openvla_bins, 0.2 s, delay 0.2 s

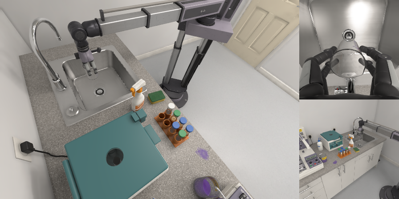R -369 -187 847, -11 55 83, 53 74 -42, 55, tips 19 -37 146, 18 33 146, -18 34 146, -18 -37 146. Camera 1622, 11 -55 -83

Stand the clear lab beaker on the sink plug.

126 137 142 128 128 128 80 128 128 128 128 128 128 128 128 128 128 128 128
